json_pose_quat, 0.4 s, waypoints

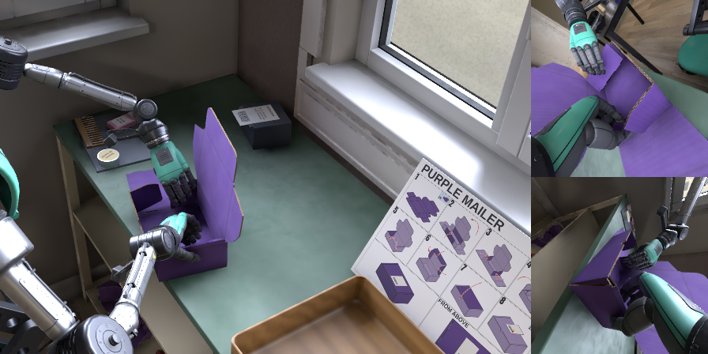R 475 -83 61, 62 -8 -78, 20 98 6, 32, tips 13 26 124, 19 75 125, 4 71 125, -12 68 121, -27 69 109. L 545 118 36, 28 -7 -96, 22 98 -1, 3, tips 17 -41 124, 21 -61 127, 4 -56 124, -12 -53 121, -28 -53 109. Base. Camera -31 -1057 1141, 45 64 -62, 83 -55 5
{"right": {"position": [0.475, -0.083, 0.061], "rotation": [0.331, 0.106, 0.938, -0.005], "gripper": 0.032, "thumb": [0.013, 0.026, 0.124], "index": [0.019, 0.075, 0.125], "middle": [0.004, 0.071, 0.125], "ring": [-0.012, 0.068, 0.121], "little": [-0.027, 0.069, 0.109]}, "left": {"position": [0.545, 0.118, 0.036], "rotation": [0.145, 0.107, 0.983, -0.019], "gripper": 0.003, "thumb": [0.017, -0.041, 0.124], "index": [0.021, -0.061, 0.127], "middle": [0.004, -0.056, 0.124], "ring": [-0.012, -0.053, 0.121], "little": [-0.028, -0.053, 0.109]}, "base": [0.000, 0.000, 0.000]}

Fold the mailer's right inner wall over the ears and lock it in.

{"right": {"position": [0.475, -0.086, 0.050], "rotation": [0.325, 0.104, 0.940, -0.015], "gripper": 0.017, "thumb": [0.016, 0.033, 0.123], "index": [0.021, 0.068, 0.125], "middle": [0.004, 0.072, 0.125], "little": [-0.027, 0.070, 0.109]}, "left": {"position": [0.544, 0.133, 0.035], "rotation": [0.144, 0.107, 0.984, -0.019], "gripper": 0.043, "thumb": [0.015, -0.017, 0.124], "index": [0.021, -0.076, 0.126], "middle": [0.004, -0.075, 0.125], "ring": [-0.012, -0.076, 0.121], "little": [-0.028, -0.076, 0.110]}}
